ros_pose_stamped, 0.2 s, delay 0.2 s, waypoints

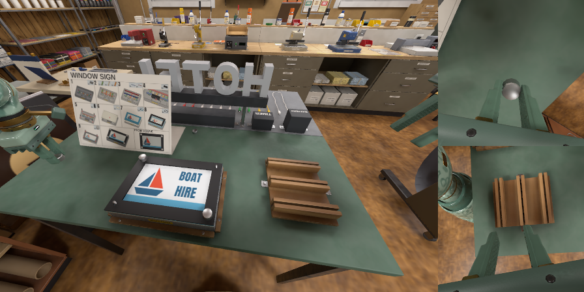R 399 -365 275, 1 44 -90, 100 0 1, 35. L 484 506 111, 1 2 -100, -97 -25 -1, 24. Base. Head 0 44. Camera 181 0 449, 72 0 -70, 0 -100 0
right_pose: {position: {x: 0.3993, y: -0.3647, z: 0.2753}, orientation: {x: -0.689, y: -0.688, z: -0.162, w: 0.158}}
right_gripper: {position: 0.0355}
left_pose: {position: {x: 0.4844, y: 0.5062, z: 0.1109}, orientation: {x: -0.790, y: 0.613, z: 0.005, w: 0.012}}
left_gripper: {position: 0.0244}
base: {forward: 0.0000, left: 0.0000, turn_left: 0.000}
head: {pan: 0.001, tilt: 0.768}

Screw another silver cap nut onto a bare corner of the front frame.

right_pose: {position: {x: 0.3989, y: -0.3651, z: 0.2752}, orientation: {x: -0.691, y: -0.687, z: -0.160, w: 0.158}}
left_pose: {position: {x: 0.4430, y: 0.4086, z: 0.1098}, orientation: {x: -0.948, y: 0.319, z: 0.002, w: 0.007}}
left_gripper: {position: 0.0000}
base: {forward: 0.0001, left: -0.0001, turn_left: 0.000}
